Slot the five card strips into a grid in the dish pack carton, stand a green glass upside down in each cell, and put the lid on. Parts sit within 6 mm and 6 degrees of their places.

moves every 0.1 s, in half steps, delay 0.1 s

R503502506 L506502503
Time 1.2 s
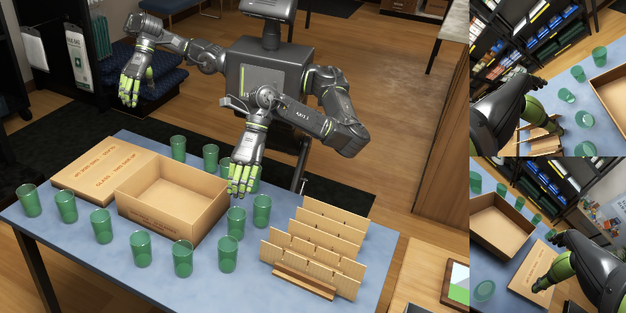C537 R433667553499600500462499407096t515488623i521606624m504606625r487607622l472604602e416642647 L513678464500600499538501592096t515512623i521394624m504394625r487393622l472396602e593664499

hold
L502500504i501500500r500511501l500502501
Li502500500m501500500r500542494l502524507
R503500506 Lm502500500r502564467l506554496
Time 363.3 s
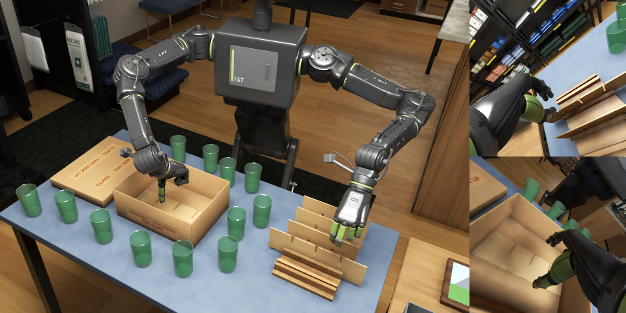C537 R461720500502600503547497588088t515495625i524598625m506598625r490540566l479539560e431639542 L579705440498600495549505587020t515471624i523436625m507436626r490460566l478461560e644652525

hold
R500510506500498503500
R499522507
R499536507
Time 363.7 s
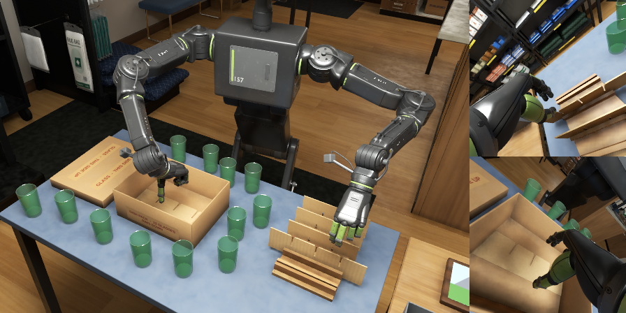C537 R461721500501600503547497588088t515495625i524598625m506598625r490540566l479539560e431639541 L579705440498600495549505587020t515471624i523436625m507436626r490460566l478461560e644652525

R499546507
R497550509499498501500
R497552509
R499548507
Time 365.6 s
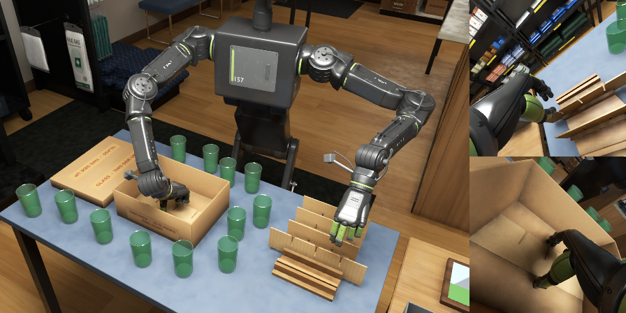C537 R461741500501600502546498589088t515495625i524598625m506599625r490540566l479539560e437653539 L579705440498600495549505587020t515471624i523436625m507436626r490460566l478461560e644652525

R499506510
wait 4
Rt501500499m500499501
hold
hold
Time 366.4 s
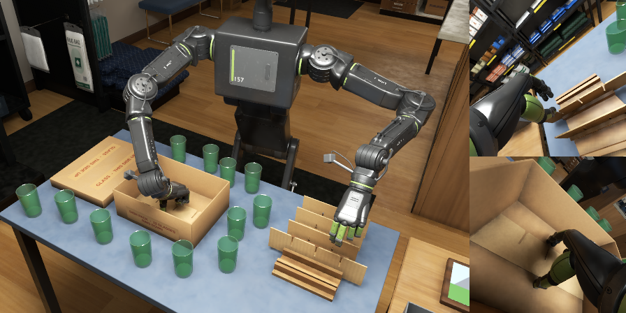C537 R461741500501600502546497589089t515495624i524598625m506598625r490540566l479539560e437653539 L579705440498600495549505587020t515471624i523436625m507436626r490460566l478461560e644652525

hold
Rt500515500i500488500m500488500
R499504510t500516501
Rt500515501i500489500m500488500
Rt500502501i500502500m500488500
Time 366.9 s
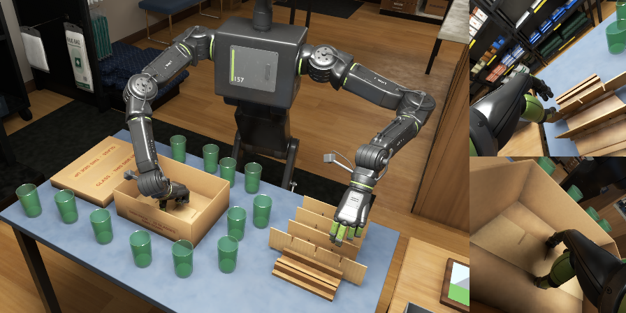C537 R461741500501600502546498589072t515502624i524589626m506590625r490540566l479539560e437653539 L579705440498600495549505587020t515471624i523436625m507436626r490460566l478461560e644652525

Rt500506501i500499500m500499500
Rt500510501i500497500m500498500r500500497l500500498
hold
Rr500500497l500500497
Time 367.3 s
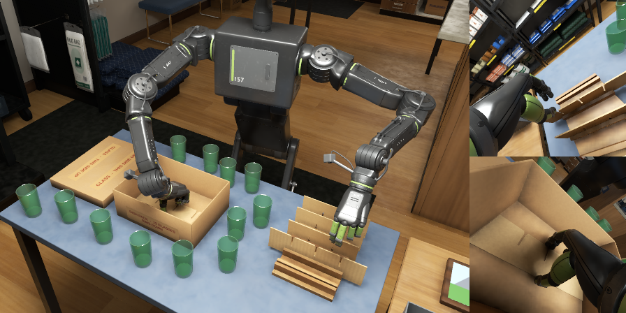C537 R461741500501600502546498589071t515503625i524588625m506589625r490540564l479539558e437653539 L579705440498600495549505587020t515471624i523436625m507436626r490460566l478461560e644652525

Rr500500497
Rr500500497l501500498
R500506511r500500497l501501498
hold
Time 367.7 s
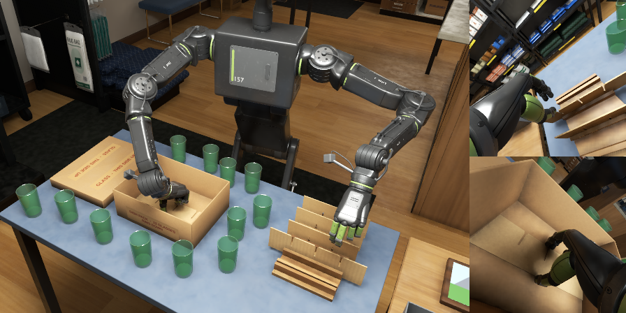C537 R461741500501600502546498589070t515503625i524588625m506589625r490540561l479540555e437652539 L579705440498600495549505587020t515471624i523436625m507436626r490460566l478461560e644652525

Rr500501498l500501498
R500504511
hold
R499506510
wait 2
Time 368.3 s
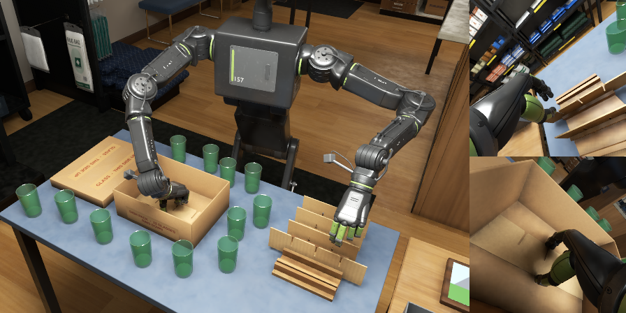C537 R461740500501600502547498588069t514504625i524588625m506589625r490541559l479541554e437652539 L579705440498600495549505587020t515471624i523436625m507436626r490460566l478461560e644652525

hold
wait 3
R499500510
R500500511
R502498510e527534492
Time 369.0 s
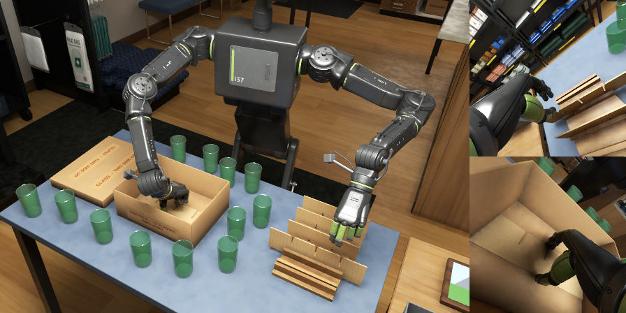C537 R461740500501600502546498589066t515507625i524587625m506589625r490541559l479541554e437652539 L579705440498600495549505587020t515471624i523436625m507436626r490460566l478461560e644652525

R500496508e525534494
R499494510r499501499l500500499
R497490509
R499490507t500503499i500497500m500497500
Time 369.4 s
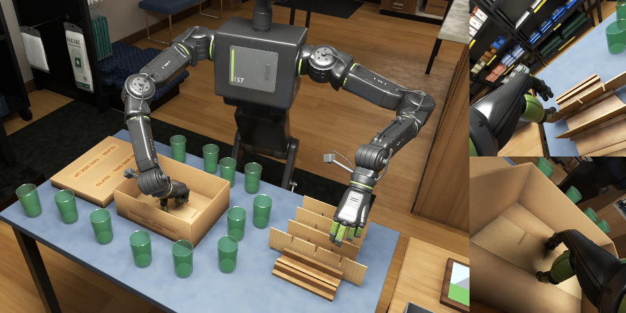C537 R461739500501600502546497589060t515512625i524586626m506587625r490542558l479541553e435653540 L579705440498600495549505587020t515471624i523436625m507436626r490460566l478461560e644652525

R500492506t500498499i500499500m500499500r500500502l501499502
R499494507t500502499i500495500m500495500r500498508l501498507
R499498507t500504500i500495500m500495500
Rt500504500m500495500
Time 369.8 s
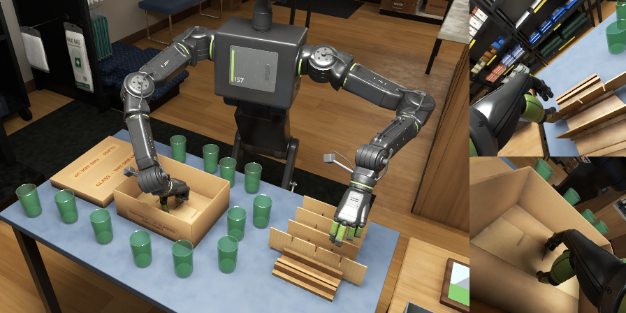C537 R461737500501600502546497589055t515513624i524583626m506583625r490540563l479539557e435652540 L579705440498600495549505587020t515471624i523436625m507436626r490460566l478461560e644652525

R499500507t500503500i500495500m500495500 L497500506
Rt500503500i500498500m500498500l500501500
R499498507t500499500
R499498507t500504500i500497500m500497500r500500499l500500499
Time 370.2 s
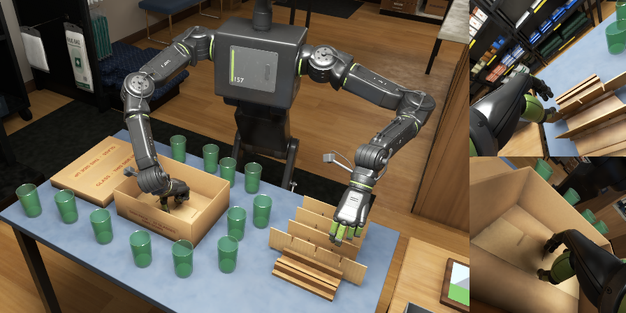C537 R461737500501600502546497589046t515517624i524578626m506578625r490540566l479539559e435652540 L578705440498600495549505587020t515471624i523436625m507436626r490460566l478461560e644652525

R499496507t500499500i500499500m500499500r500501500l501500500
Rt500500501m500499500
Rt500499500r500500501l500500501
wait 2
Rt500492500i500508500m500508500
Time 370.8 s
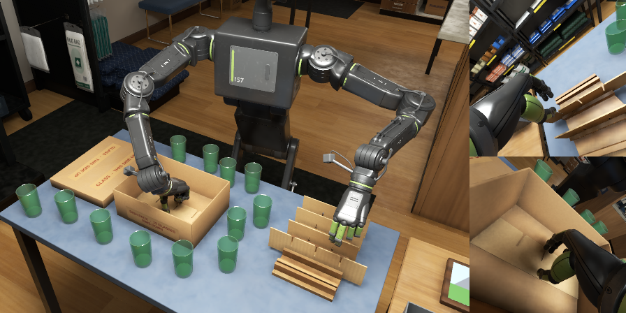C537 R461737500501600502546497589045t515517624i524577626m506577625r490540566l478539560e434652540 L578705440498600495549505587020t515471624i523436625m507436626r490460566l478461560e644652525

Rt500480500i500520500m500520500
Rt500479500i500520500m500520500
hold
hold
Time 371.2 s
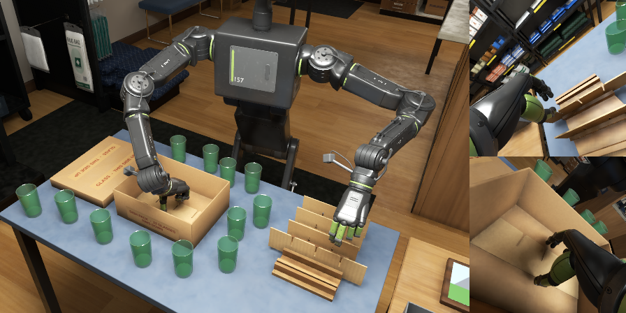C537 R461737500501600502546497589086t515496625i524597626m506597626r490540566l478539560e434652540 L578705440498600495549505587020t515471624i523436625m507436626r490460566l478461560e644652525

Rt500499500
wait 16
R499502507
R499506507
R500510508
R500512508
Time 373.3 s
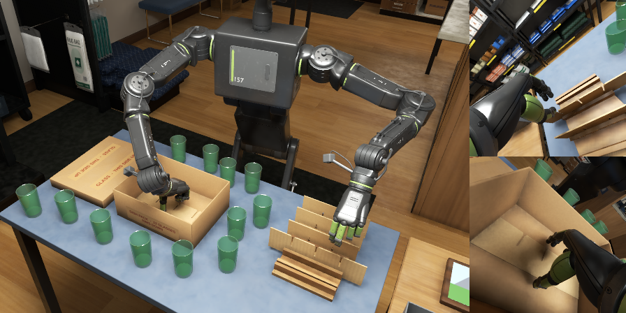C537 R461738500501600502546497589088t515495625i524598626m506598625r490540566l478539560e435653540 L578705440498600495549505587020t515471624i523436625m507436626r490460566l478461560e644652525

R499510507
R499508507
R499506507
hold
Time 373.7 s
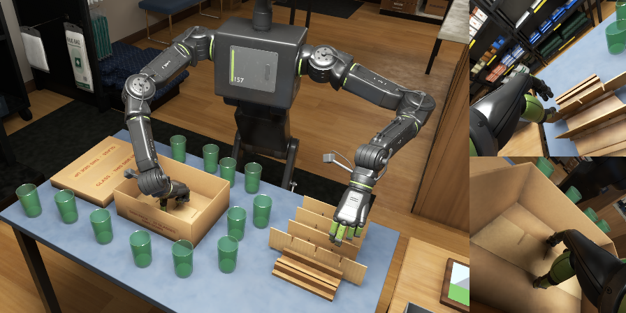C537 R462740500501600503546497589088t515495625i524598626m506598625r490540566l478539560e435654540 L578705440498600495549505587020t515471624i523436625m507436626r490460566l478461560e644652525

hold
hold
R500502508
R499504507
R499506507
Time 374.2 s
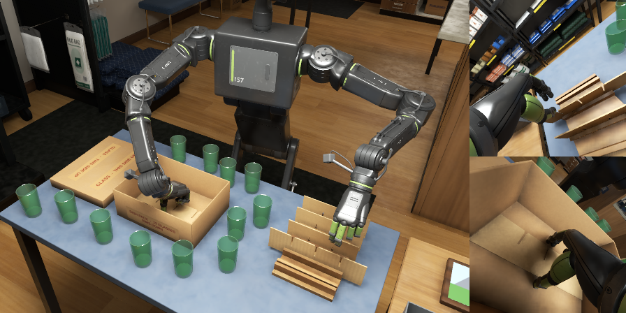C537 R462741500501600502546497589088t515495625i524598626m506598625r490540566l478539560e436654540 L578705440498600495549505587020t515471624i523436625m507436626r490460566l478461560e644652525

hold
R500506508
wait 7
Rt500500499
R497506509499500499500m499501500
